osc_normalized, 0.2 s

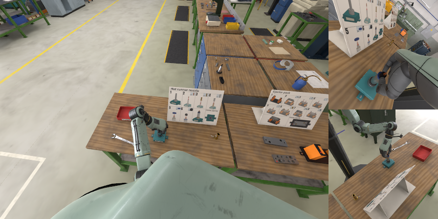R 302 -443 120, 0 -1 -100, -88 -48 0, 9, tips 23 34 129, 24 72 131, 8 53 89, -13 49 79. Base. Head -62 52. Camera 66 -68 926, 29 -54 -79, -88 -47 0

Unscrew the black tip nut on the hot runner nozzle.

[-0.002, -0.001, 0.002, 0.000, 0.000, 0.000, 1.00, 0.011, 0.108, -0.051, 0.022, -0.097, -0.061, 0.000, 0.000, -0.022, 0.000, 0.000, -0.026, 0.000, 0.000, 0.000, 0.000, 0.000]
